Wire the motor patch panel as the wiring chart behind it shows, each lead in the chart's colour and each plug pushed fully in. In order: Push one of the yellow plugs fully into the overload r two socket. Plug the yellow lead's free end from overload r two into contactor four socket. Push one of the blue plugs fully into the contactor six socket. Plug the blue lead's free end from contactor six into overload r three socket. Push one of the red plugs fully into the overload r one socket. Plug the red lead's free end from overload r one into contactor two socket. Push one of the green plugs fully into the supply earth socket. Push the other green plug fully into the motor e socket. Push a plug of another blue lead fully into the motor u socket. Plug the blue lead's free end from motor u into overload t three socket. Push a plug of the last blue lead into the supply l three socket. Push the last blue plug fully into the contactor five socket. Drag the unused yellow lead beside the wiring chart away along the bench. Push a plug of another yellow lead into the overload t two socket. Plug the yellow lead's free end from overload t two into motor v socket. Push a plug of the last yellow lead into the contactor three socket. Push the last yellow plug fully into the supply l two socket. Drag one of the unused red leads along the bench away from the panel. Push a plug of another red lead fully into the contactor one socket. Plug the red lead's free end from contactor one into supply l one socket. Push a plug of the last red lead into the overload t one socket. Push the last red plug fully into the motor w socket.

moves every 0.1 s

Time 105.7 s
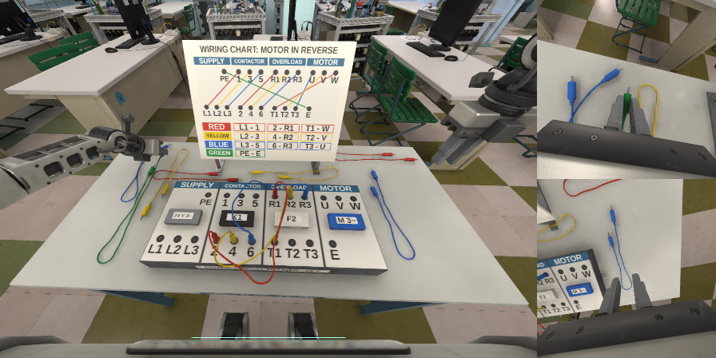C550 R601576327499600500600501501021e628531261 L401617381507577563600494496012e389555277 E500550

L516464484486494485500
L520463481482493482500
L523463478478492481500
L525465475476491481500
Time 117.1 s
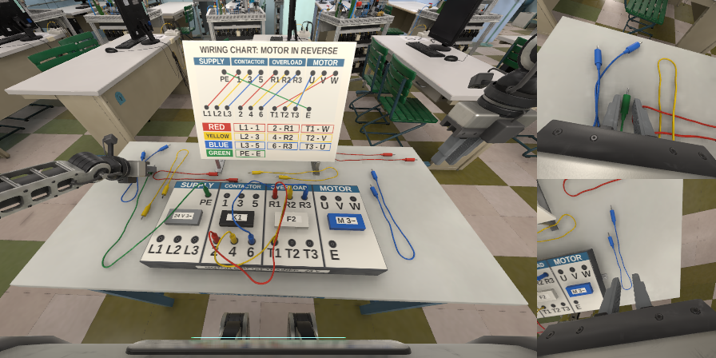C550 R601576327499600500600501501021e628531261 L393624364502574567600500498021e380553263 E500550

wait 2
L500500500500500500497
hold
L500502500
L500505500500500500496
L500507500499500500509
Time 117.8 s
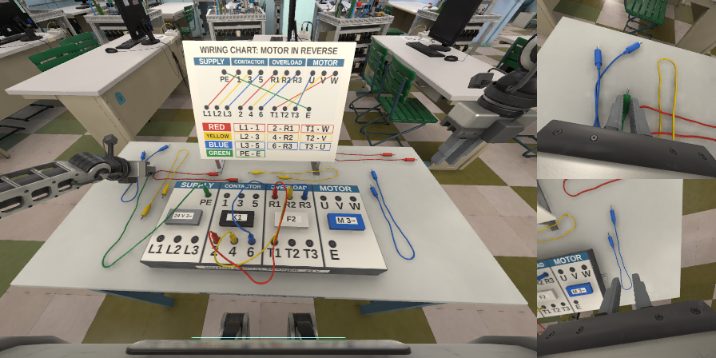C550 R601576327499600500600501501021e628531261 L393624364502574567600500498013e380553263 E500550

L500509500
hold
hold
L500504499500500500490
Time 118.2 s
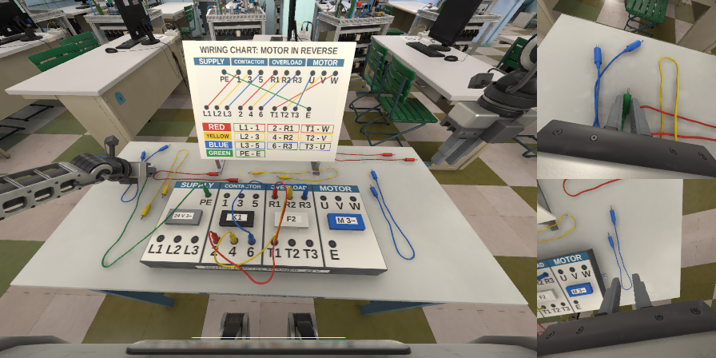C550 R601577327499600500600501501021e628531261 L393626364502574567600500498013e381554264 E500550

hold
hold
hold
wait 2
L500499500
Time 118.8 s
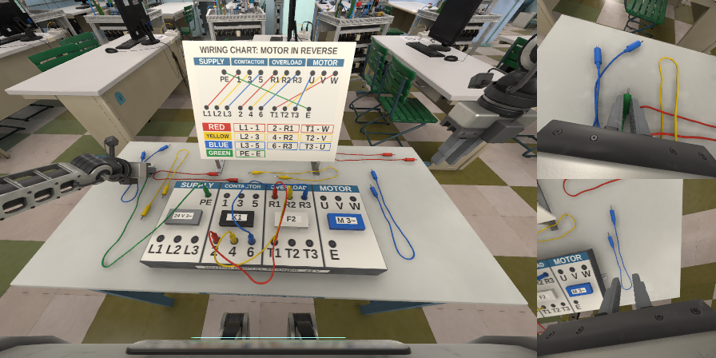C550 R601577327499600500600501501021e628531261 L393626364502574567600500498012e381554263 E500550

L501493499
L504480498499499498500
L508469496498498496500
L515461493497496492500
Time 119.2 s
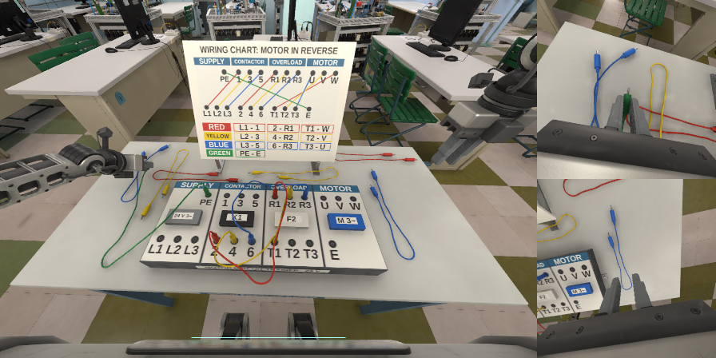C550 R601576327499600500600501501021e628531261 L395616363503575566600496500012e379550261 E500550

L523458489496494488500
L529455487494493484500
L532455485493493483500
L535459484492492483500
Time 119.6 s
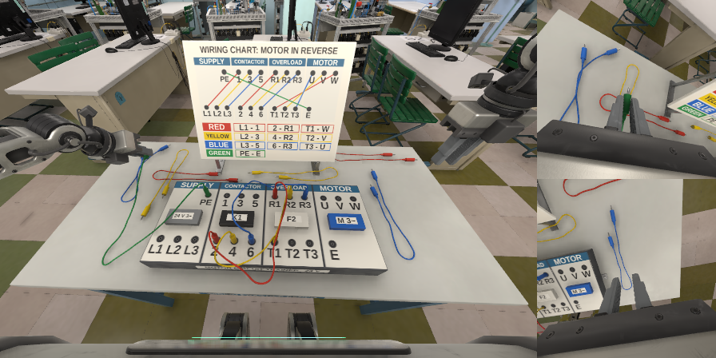C550 R601576327499600500600501501021e628531261 L406600358513578561597477510012e376544257 E500550

L538466482491492483500
L543478480491492483500
L548488477491491484500
L552496475490491485500
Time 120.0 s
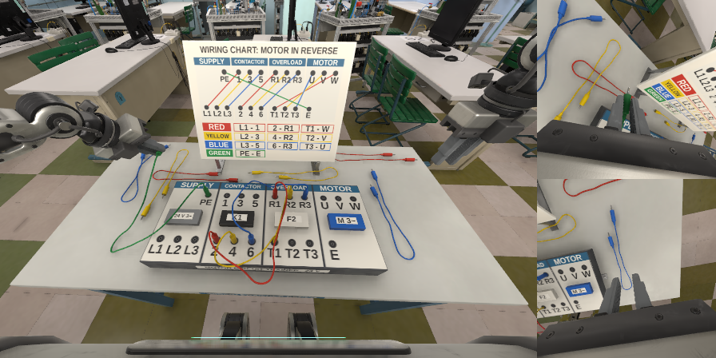C550 R601576327499600500600501501021e628531261 L427589348526581552584455529012e376542257 E500550

L554499475490492485500
L554501474489492485500e504503511
L554500474488491485500
L554500474488491486500
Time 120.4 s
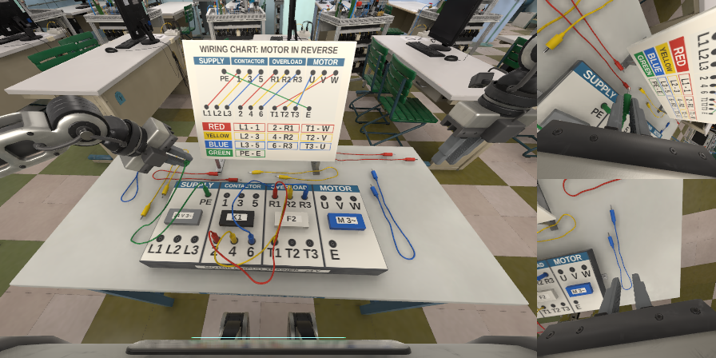C550 R601576327499600500600501501021e628531261 L450588337537582543569444547012e378543262 E500550

L554500474488491486500
L554500474487491487500
L553500474486491487500
L553500474486491488500
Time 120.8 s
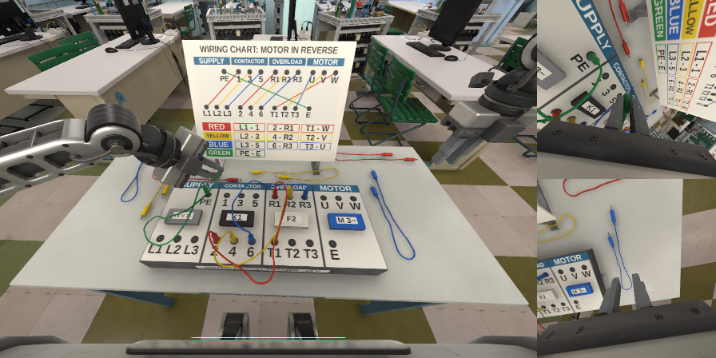C550 R601576327499600500600501501021e628531261 L473589327548581533550443565012e383549271 E500550

L553500473486491488500
L554499473485491488500
L554499474485491489500e529516527
L553499474485491490500
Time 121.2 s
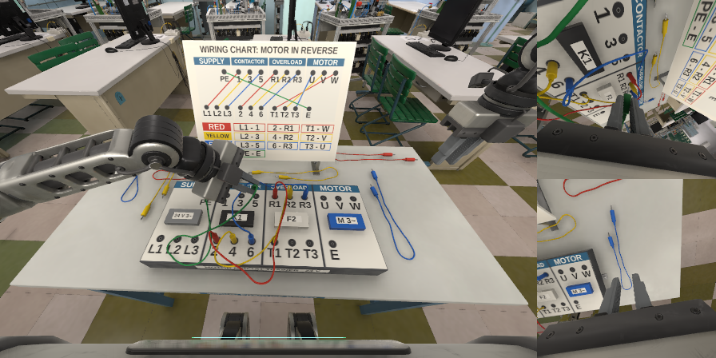C550 R601576327499600500600501501021e628531261 L496589316558578523532452582012e394556282 E500550

L553499473484492490500
L553500473483492490500
L553499474483492491500
L553500474483492492500
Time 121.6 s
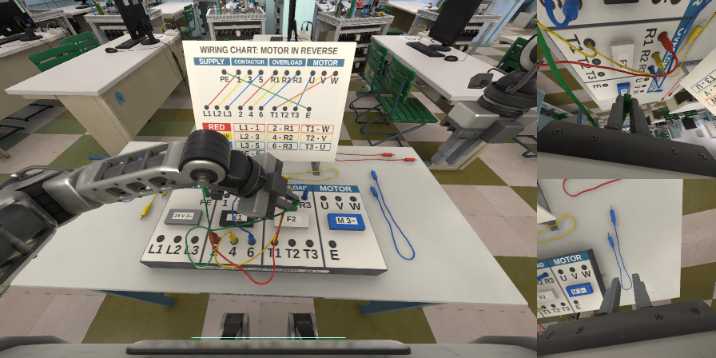C550 R601577327499600500600501501021e628531261 L519588304566574512516471594012e410565291 E500550

L552501474483492492500
L547509476484493493500
L540517480484494494500
L529526485487495495500
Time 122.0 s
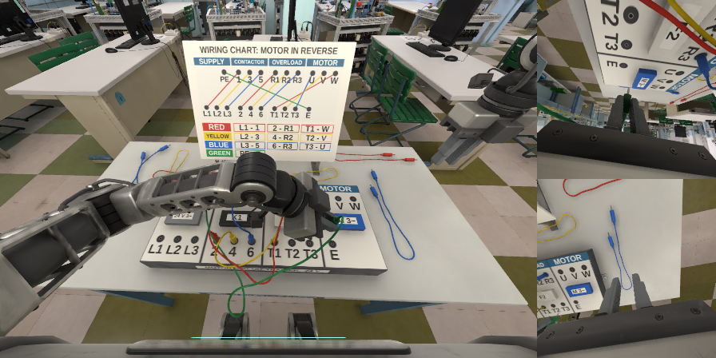C550 R601577327499600500600501501021e628531261 L538593295572569501505493600012e428576293 E500550

L519532490491496496500
L509530495
L502523499
L499514501500500500500
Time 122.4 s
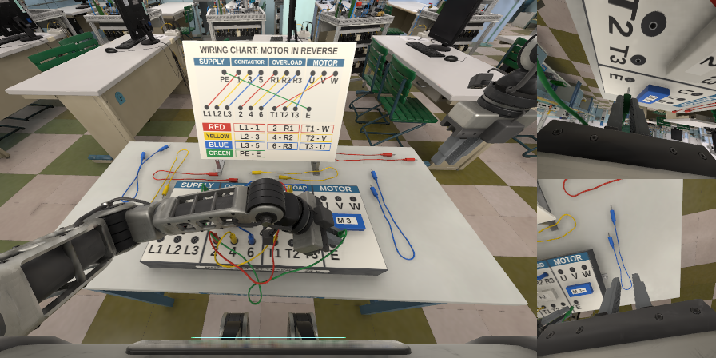C550 R601577327499600500600501501021e628531261 L541605293574567499502499600012e430583288 E500550

L499508500
hold
hold
hold
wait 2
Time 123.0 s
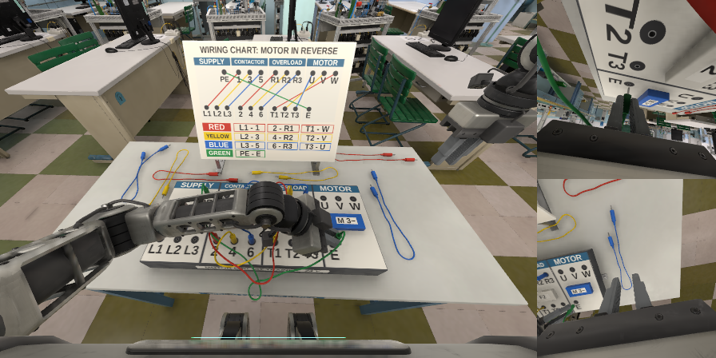C550 R601577327499600500600501501021e628531261 L541606293574567499502499600012e430584287 E500550

L500500500499500501500
L500501500499500502500
L500502500499500502500
L500505499
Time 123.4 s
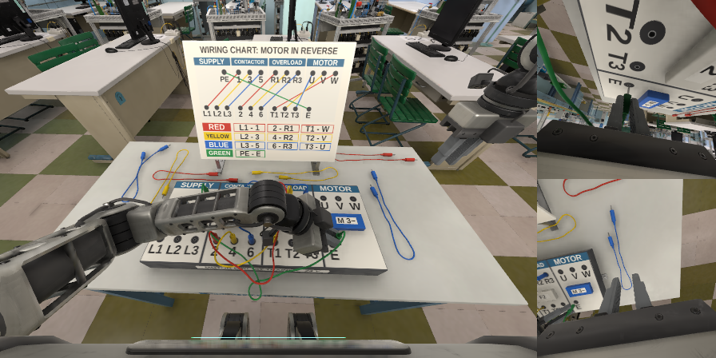C550 R601577327499600500600501501021e628531261 L541607293573569498502500600012e431583288 E500550

L500506500
L500506500
L500505500
L500506500
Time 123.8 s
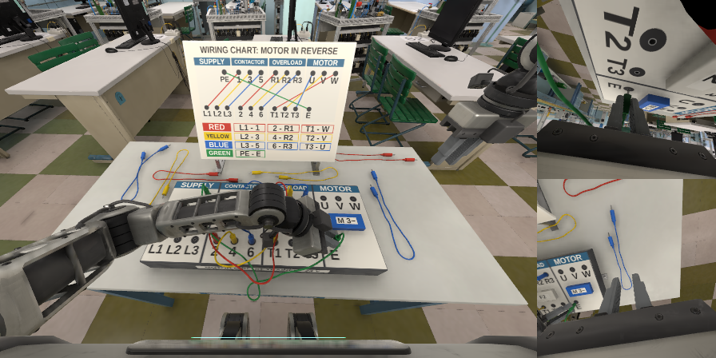C550 R601577327499600500600501501021e628531261 L541609293573568498502500600012e431584287 E500550

L500508500
L500509500
L500510501
L500510501
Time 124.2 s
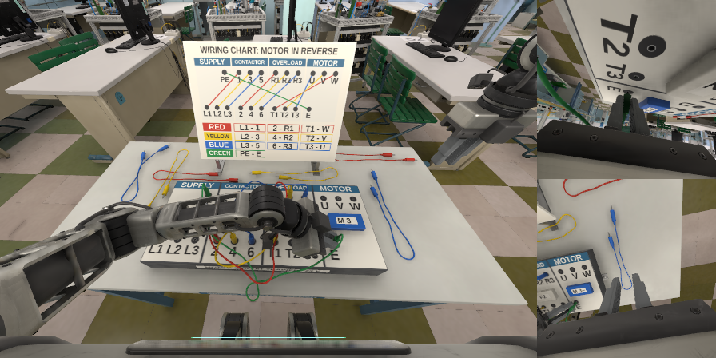C550 R601576327499600500600501501021e628531261 L541610293574568498502500600012e430584286 E500550

L500512500
L500514500
L500516500
L500517501
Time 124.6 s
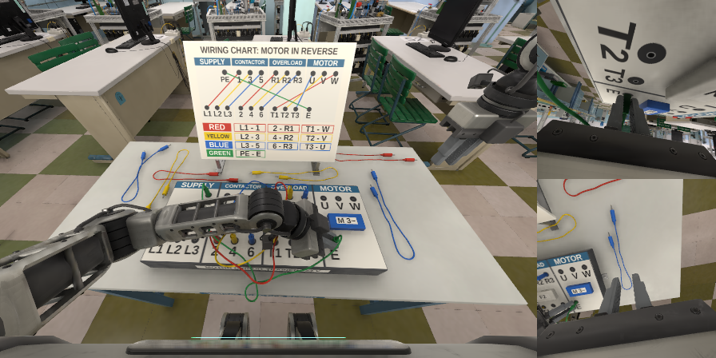C550 R601577327499600500600501501021e628531261 L541611293574567498502500600012e430585286 E500550

L500517501
L500519500
L500521500
L500523500
